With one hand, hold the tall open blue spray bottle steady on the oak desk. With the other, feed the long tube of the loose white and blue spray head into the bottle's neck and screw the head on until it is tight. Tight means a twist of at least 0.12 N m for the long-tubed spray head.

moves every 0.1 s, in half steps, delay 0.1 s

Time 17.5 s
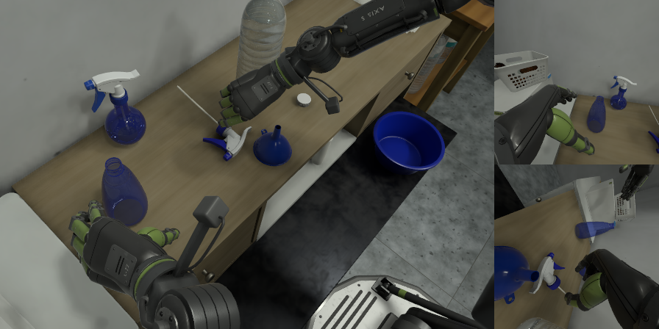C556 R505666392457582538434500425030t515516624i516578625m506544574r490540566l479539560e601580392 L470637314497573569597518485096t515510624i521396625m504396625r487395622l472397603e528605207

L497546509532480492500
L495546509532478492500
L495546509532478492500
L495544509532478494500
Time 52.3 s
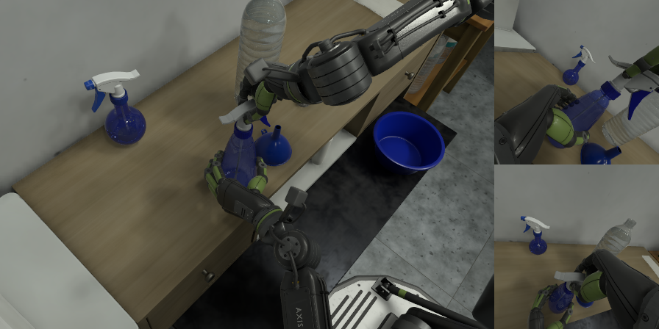C556 R510636367469595494479500598002t513537623i517564625m506545563r490543556l478542551e596578385 L510669364506526596600500494060t515489624i521415626m505412625r488411621l473415609e542666242

R503480499499526504500t501503499i501497499e484526486
R502462501t500498500i501501500e496510499
R503444503t500497500i500503500
R506448502500492500500t501491500i500506500m500499502r500499502l500499501
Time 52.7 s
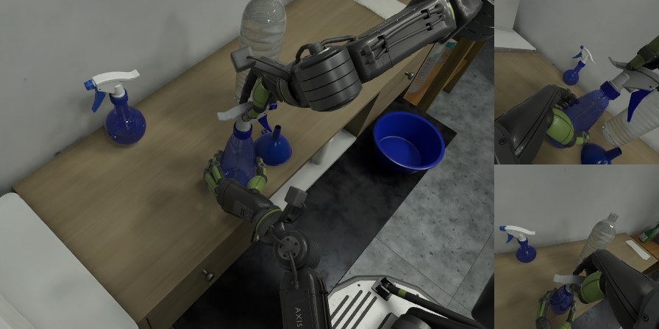C556 R510630367466594499497500600007t513534624i517566626m506545563r490543556l478542551e592584382 L509669364505526596600500494060t515489624i521415626m505412625r488411621l473415609e542666242

R504472501501468496500t501489500i499507500m500499505l501497503
R501492503503442492500t502491501i499503500m500498507r500498506l500499504
R499498504504418489500m500499507r500499504l501498504
R499498504508404484500m500500506l501499506e540504551
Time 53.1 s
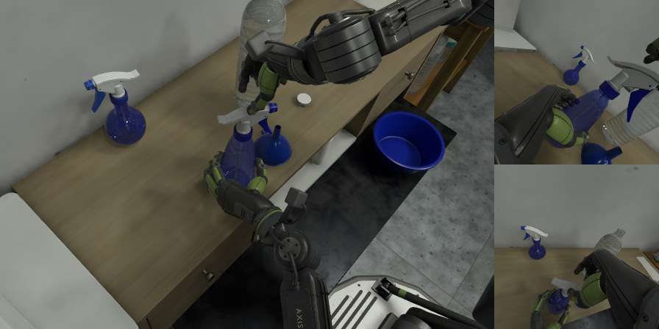C556 R510626367472595491467500594019t514524624i516572626m506543569r490541560l478540554e596582387 L510669364505526596600500495060t515489624i521415626m505412625r488411622l473415609e543666242

R497498501513400481500t500499500i499500500r500498503l501499504
R497496497521400482500r500498503 Lt499481498r500504500
R497498495526400485500r500499503l500500501
R499498496531398489500l500500501e504508508
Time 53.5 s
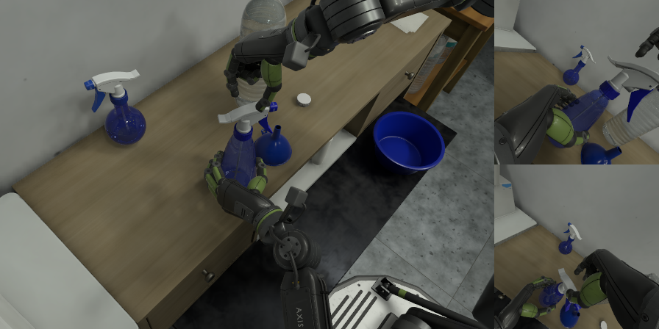C556 R509626367496600492408500540020t515522624i515571626m507543574r490539564l479539559e603585396 L510669364505526596600500495060t515489624i521415626m505412625r488411622l473415609e542666242

R501498496533398494500
R504496495534400501500r500501501
R506500496532400506500r500501501
R507500498528400511500
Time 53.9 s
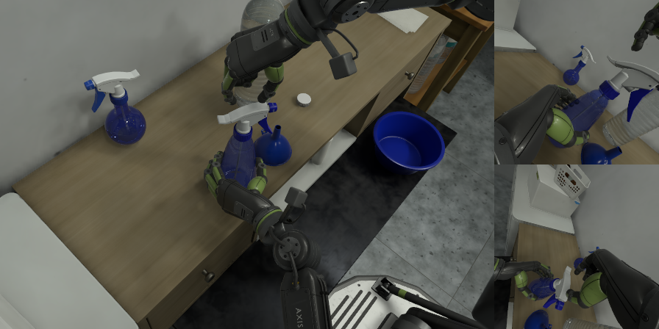C556 R509626366495599514406500466020t515522624i515571626m507543574r490540565l479539559e603589398 L510669364505526596600500495060t515489624i521415626m505412625r488411622l473415609e542666242

R508498501522402516500
R509498503518402516500e500536506
R509500505512404515500
R505500504505406510500 Lt500481498m499506500
